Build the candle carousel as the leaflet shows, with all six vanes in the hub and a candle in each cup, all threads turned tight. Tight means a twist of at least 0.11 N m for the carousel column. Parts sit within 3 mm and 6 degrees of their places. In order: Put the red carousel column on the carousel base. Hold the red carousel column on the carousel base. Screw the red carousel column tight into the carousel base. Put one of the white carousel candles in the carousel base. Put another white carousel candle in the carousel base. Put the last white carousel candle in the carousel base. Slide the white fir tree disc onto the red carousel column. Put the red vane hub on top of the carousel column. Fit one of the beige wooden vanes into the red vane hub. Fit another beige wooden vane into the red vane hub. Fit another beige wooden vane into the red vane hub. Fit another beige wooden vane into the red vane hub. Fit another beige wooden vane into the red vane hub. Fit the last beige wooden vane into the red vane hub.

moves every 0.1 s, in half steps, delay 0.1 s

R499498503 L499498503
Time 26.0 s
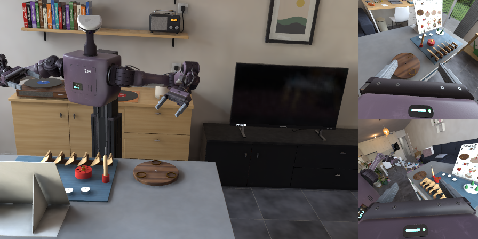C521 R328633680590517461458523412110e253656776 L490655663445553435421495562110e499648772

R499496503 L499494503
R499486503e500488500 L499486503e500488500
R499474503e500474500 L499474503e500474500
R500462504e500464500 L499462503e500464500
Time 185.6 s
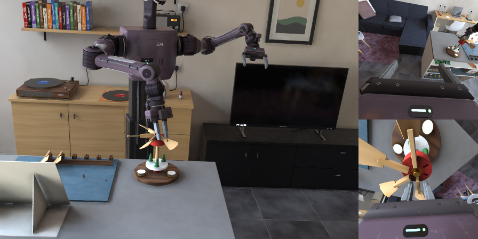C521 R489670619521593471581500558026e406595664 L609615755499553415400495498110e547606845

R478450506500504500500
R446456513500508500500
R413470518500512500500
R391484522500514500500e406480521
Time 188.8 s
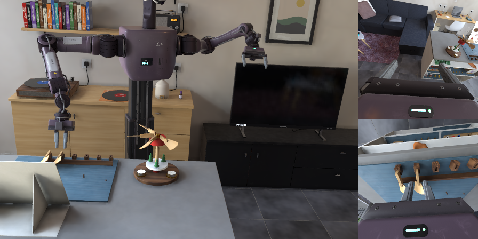C521 R369700645501593464600500503026e336595724 L609615755499553415400495498110e547606845

R499516503
R499532503
R498536501
R500530500
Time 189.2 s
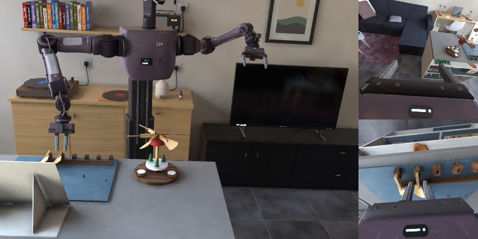C521 R369705645501593464600500503026e336595722 L609615755499553415400495498110e547606845

R501518502
hold
hold
hold
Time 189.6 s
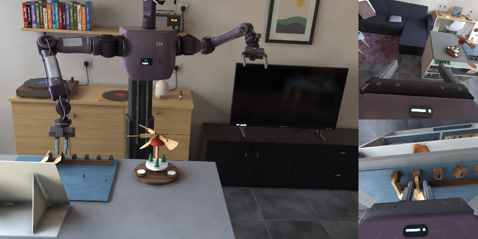C521 R369709645501593464600500503026e337596719 L609615755499553415400495498110e547606845

R498498501
hold
R497498499
hold
hold
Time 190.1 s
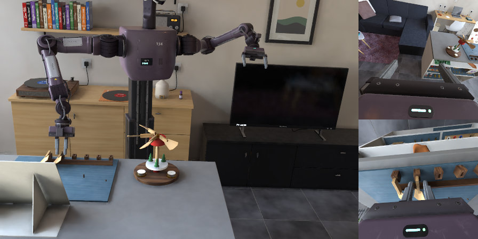C521 R369708644501593464600500503026e337596719 L609615755499553415400495498110e547606845

hold
R499500503500502500474
hold
hold
hold
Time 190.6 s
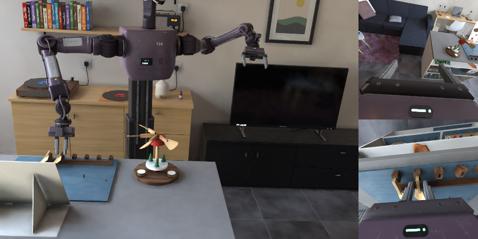C521 R369708644501593464600500502026e337596719 L609615755499553415400495498110e547606845

hold
R498498501
hold
hold
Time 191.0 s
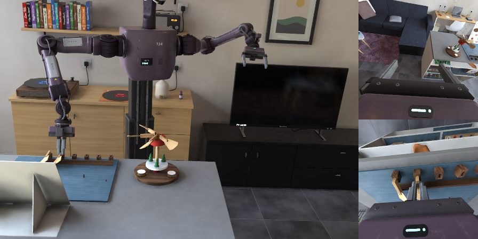C521 R369708644501593464600500503007e337596719 L609615755499553415400495498110e547606845

R499486503
R499462503
R509444500500496500500
R528434498500488500500
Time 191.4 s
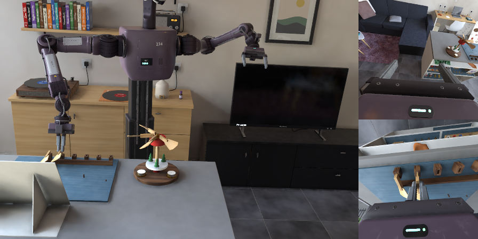C521 R369705644501593464600500503007e336595722 L609615755499553415400495498110e547606845

R550430494500480500500
R574426489500472500500
R590426488503468501500
R591424487503466501500
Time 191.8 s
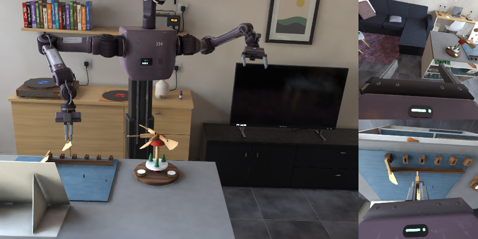C521 R382687643507593464598500520007e336594724 L609615755499553415400495498110e547606845

R591424487500464500500
R590424488500464500500
R590424488500466500500
R592426489500466500500
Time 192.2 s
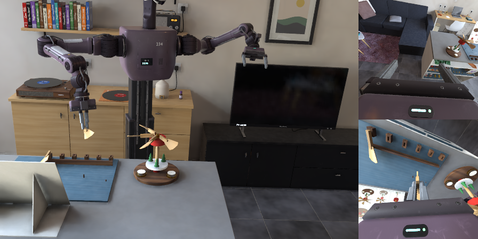C521 R403670639516593468589500546007e339595714 L609615755499553415400495498110e547606845

R595432490500464500500
R600440487500460500500e542488426
R605450487502460499500e553480421
R609460487501458497500
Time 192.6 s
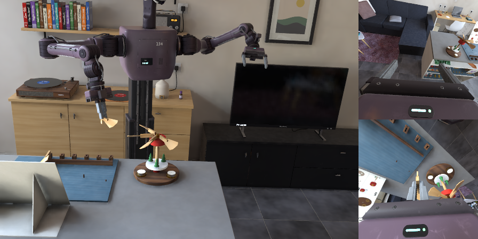C521 R425656636525593474572500570007e346594698 L609615755499553415400495498110e547606845

R613474485499456498500
R616486486499456498500
R616494488500456500500e587480431
R616496486499454498500e591472440
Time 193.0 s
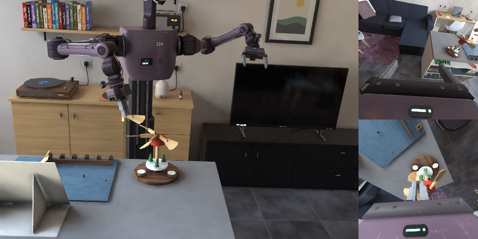C521 R451651633532593485545499589007e362591681 L609615755499553415400495498110e547606845

R613500485497454499500e597474449
R612508488497456499500
R606518489499458498500
R597530489500460500500
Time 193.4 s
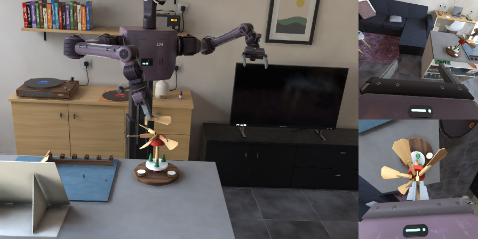C521 R477652630536593496511500599007e384586669 L610615755499553415400495498110e547606845

R578540491500468500500
R555542494499478498500
R528532498499488498500
hold
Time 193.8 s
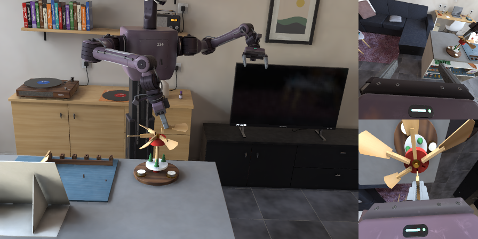C521 R493661628535593505489499599007e404588664 L610615755499553415400495498110e547606845

R496500502
hold
hold
hold
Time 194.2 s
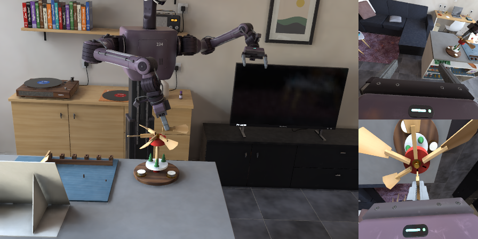C521 R493662628536593505488500599007e406589664 L609615755499553415400495498110e546606845

hold
R496502502
R495506503500502500500
R495506503
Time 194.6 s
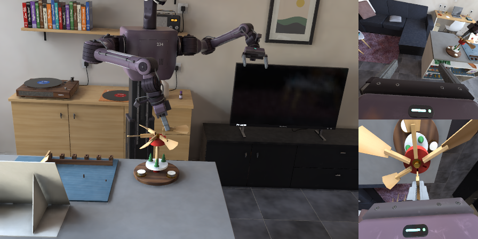C521 R494663628535593505488500599007e406589664 L610615755499553415400495498110e547606845

R496504502
R498504501
R498504501
R496504502
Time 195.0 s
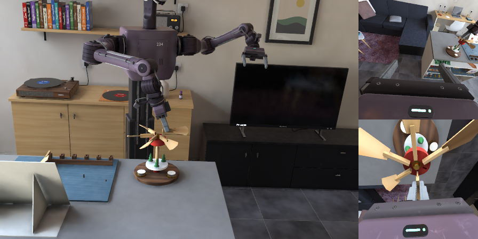C521 R494664628535593504489500599007e406589664 L609615755499553415400495498110e547606845

R496504502
R496506502
R496508502
R496510502
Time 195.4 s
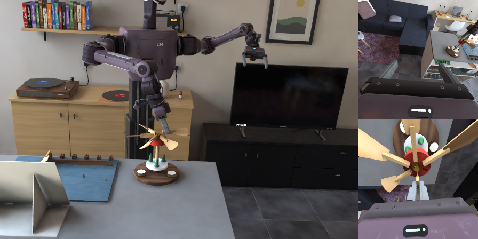C521 R493666628535593504489500599007e406590664 L609615755499553415400495498110e547606845

R496510502
R496510502
R498510501499502498500
R497508499499510498500
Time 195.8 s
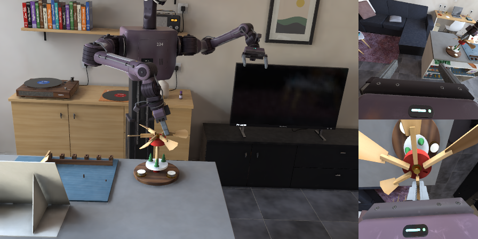C521 R493668627536593504489500599007e406591664 L609615755499553415400495498110e547606845

R498504496500518500500e503500501
R498500492500526500500
R497498490500532500500
R495500489500536500500
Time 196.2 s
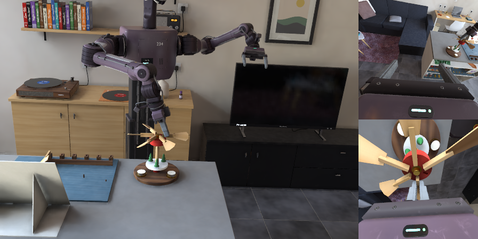C521 R494669626536593498505500600007e405592664 L609615755499553415400495498110e546606845

R495498489500538500500
R493498490500538500500
R493498490497536499500
R492498488497536499500
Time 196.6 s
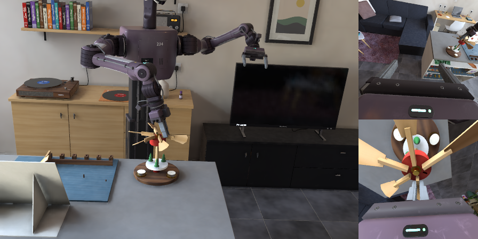C521 R493669623534593488534500594007e404594664 L609615755499553415400495498110e546606845

R493498490500536500500
R491500491500536500500
R491500491500538500500e508500498
R489498492500538500500e513496498
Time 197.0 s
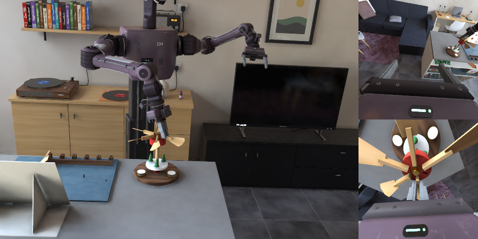C521 R492669621529593479559500581007e404596664 L609615755499553415400495498110e546606845

R488498493500536500500
R488498493500536500500
R486500494500536500500
R489500496500526500500
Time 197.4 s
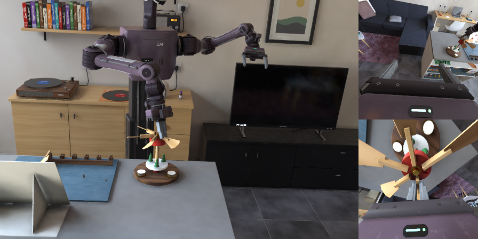C521 R490669619522593472579500561007e405595664 L609615755499553415400495498110e547606845

R493502499500516500500
hold
R496500500
hold
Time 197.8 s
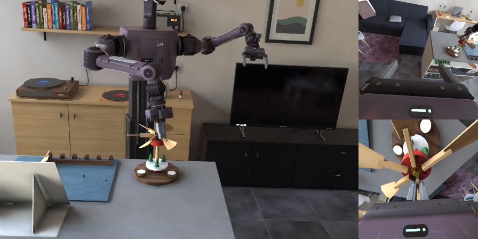C521 R489670618518593470585500552007e407596664 L609615755499553415400495498110e547606845

hold
hold
hold
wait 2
R495498504
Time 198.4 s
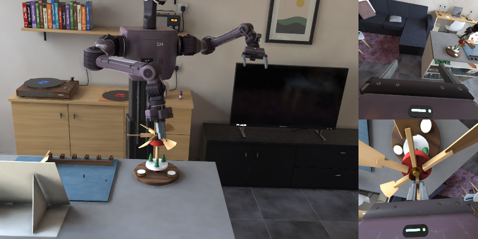C521 R489670618518593470585500552007e407596664 L609615755499553415400495498110e547606845

hold
R496500502500502500500
hold
R496500502500498500500
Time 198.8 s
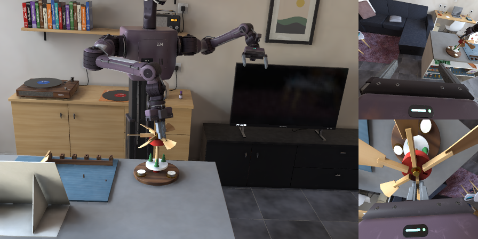C521 R488670618518593469586500551007e406596664 L609615755499553415400495498110e547606845

R497500504500492500500
R497500504500492500500
hold
hold
